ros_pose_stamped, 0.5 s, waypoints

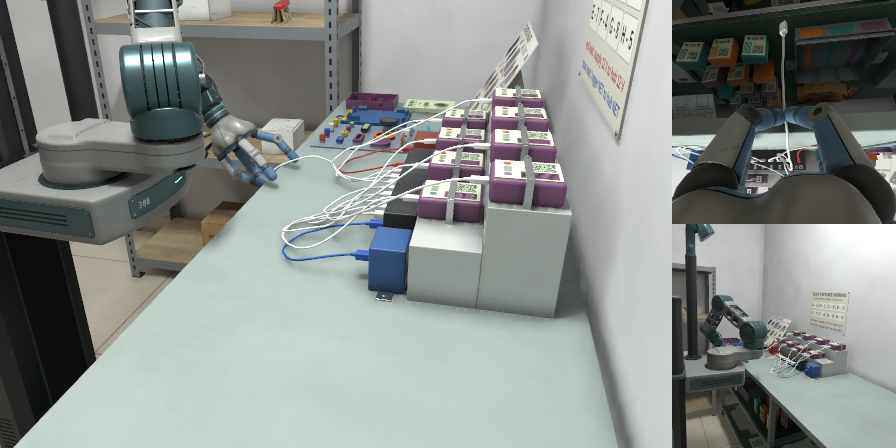R 236 351 792, 64 -4 -77, 59 67 45, 74, tips 0 -10 158, 14 0 159, 0 83 157, -87 0 157. Base. Camera 743 -795 1276, -26 86 -44, 96 28 -1
pose: {position: {x: 0.2356, y: 0.3513, z: 0.7917}, orientation: {x: 0.388, y: 0.857, z: 0.121, w: 0.316}}
gripper: {position: 0.0736}
thumb: {thumb_x: 0.0000, thumb_y: -0.0096, thumb_z: 0.1575}
index: {index_x: 0.0138, index_y: 0.0000, index_z: 0.1587}
middle: {middle_x: 0.0000, middle_y: 0.0831, middle_z: 0.1573}
ring: {ring_x: -0.0874, ring_y: 0.0000, ring_z: 0.1573}
base: {forward: 0.0000, left: 0.0000, turn_left: 0.000}

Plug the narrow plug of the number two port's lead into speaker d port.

pose: {position: {x: 0.2353, y: 0.3503, z: 0.8450}, orientation: {x: 0.378, y: 0.865, z: 0.121, w: 0.307}}
gripper: {position: 0.0721}
thumb: {thumb_x: 0.0000, thumb_y: -0.0074, thumb_z: 0.1566}
index: {index_x: 0.0079, index_y: 0.0000, index_z: 0.1562}
